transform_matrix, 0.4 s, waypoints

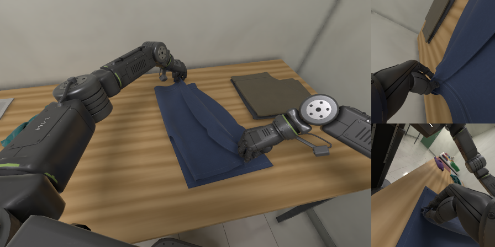R 398 -92 883, -6 14 -99, -39 91 16, 1, tips 12 27 104, 18 40 105, 2 41 107, -11 40 103, -23 40 92. L 739 206 855, 27 20 -94, -59 81 0, 0, tips 17 -41 102, 17 -54 105, 2 -43 107, -10 -41 103, -24 -43 91. Base. Head 14 50. Camera 129 18 1315, 62 15 -77, 24 -97 0
right matrix: -0.920 -0.388 -0.061 0.398 -0.393 0.908 0.142 -0.092 0.000 0.155 -0.988 0.883; gripper: 0.001; thumb: 0.012 0.027 0.104; index: 0.018 0.040 0.105; middle: 0.002 0.041 0.107; ring: -0.011 0.040 0.103; little: -0.023 0.040 0.092
left matrix: -0.761 -0.590 0.269 0.739 -0.555 0.808 0.200 0.206 -0.336 0.003 -0.942 0.855; gripper: 0.000; thumb: 0.017 -0.041 0.102; index: 0.017 -0.054 0.105; middle: 0.002 -0.043 0.107; ring: -0.010 -0.041 0.103; little: -0.024 -0.043 0.091
base: 0.000 0.000 0.000
head: 0.243 0.872

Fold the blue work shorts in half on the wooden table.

right matrix: -0.916 -0.396 -0.066 0.402 -0.401 0.903 0.154 -0.102 -0.001 0.168 -0.986 0.867; gripper: 0.000; thumb: 0.019 0.067 0.080; index: 0.014 0.017 0.091; middle: 0.005 0.027 0.098; ring: -0.010 0.038 0.102; little: -0.023 0.041 0.092
left matrix: -0.760 -0.588 0.276 0.742 -0.552 0.809 0.204 0.205 -0.343 0.003 -0.939 0.852; thumb: 0.019 -0.072 0.079; index: 0.017 -0.032 0.096; middle: 0.005 -0.028 0.098
head: 0.241 0.872
